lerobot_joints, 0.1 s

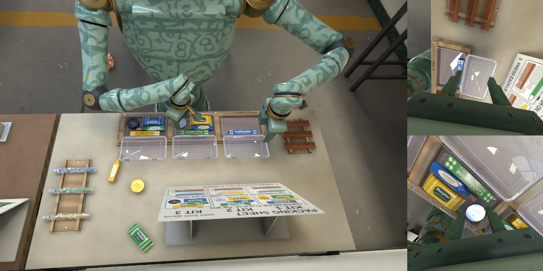R joints 49 13 -77 117 100 -139 -90, 291 -4 42, 1 0 -100, 81 -59 0, 49. L joints 60 63 -60 123 115 -117 4, 389 288 133, 0 -1 -100, 100 0 0, 60. Torso joints 353. Base. Camera 775 4 883, -44 8 -89, 6 100 6
{"right_j1.pos": 48.6, "right_j2.pos": 13.0, "right_j3.pos": -77.1, "right_j4.pos": 116.6, "right_j5.pos": 99.6, "right_j6.pos": -138.6, "right_j7.pos": -90.3, "right_grip.pos": 45, "left_j1.pos": 60.1, "left_j2.pos": 63.0, "left_j3.pos": -60.0, "left_j4.pos": 122.8, "left_j5.pos": 114.7, "left_j6.pos": -117.2, "left_j7.pos": 4.0, "left_grip.pos": 54, "t1.pos": 353.2, "forward.pos": 0.0, "left.pos": 0.0, "turn_left.pos": 0.0}

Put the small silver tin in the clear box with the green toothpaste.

{"right_j1.pos": 48.4, "right_j2.pos": 13.1, "right_j3.pos": -77.0, "right_j4.pos": 116.8, "right_j5.pos": 99.1, "right_j6.pos": -138.5, "right_j7.pos": -90.5, "right_grip.pos": 44, "left_j1.pos": 60.2, "left_j2.pos": 63.0, "left_j3.pos": -60.1, "left_j4.pos": 122.9, "left_j5.pos": 114.7, "left_j6.pos": -117.3, "left_j7.pos": 4.1, "left_grip.pos": 54, "t1.pos": 353.2, "forward.pos": 0.0, "left.pos": 0.0, "turn_left.pos": 0.0}
